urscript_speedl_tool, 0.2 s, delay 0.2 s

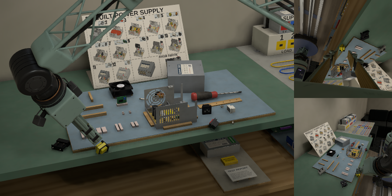R -196 713 1166, 28 82 51, -62 -25 74, 44. Base. Camera 816, -2 46 89, 100 3 0

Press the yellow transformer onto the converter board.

speedl(in_tool([0.040, -0.042, 0.052, -0.40, -0.51, -0.05]), a=5)
rq_move(191)
set_base([0.000, 0.000, 0.00])
